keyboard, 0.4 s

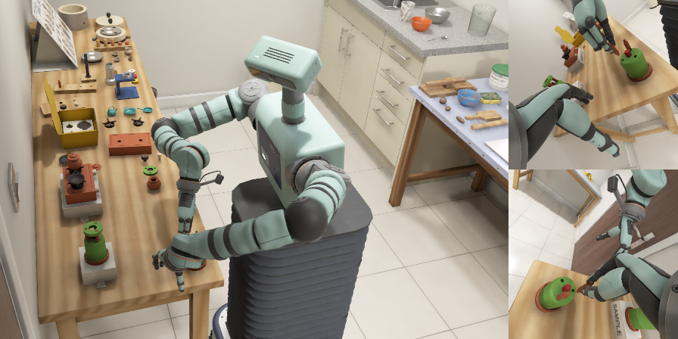R -113 1039 1115, 0 100 0, -19 0 -98, 0, tips 13 31 105, 13 50 106, 6 37 59. L -143 1060 969, 0 100 0, 64 0 -77, 81, tips 13 10 103, 18 -89 104, 3 -90 105. Base. Camera 1164, 4 59 81, 100 -7 0

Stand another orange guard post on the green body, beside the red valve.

R> d3 f5 s2
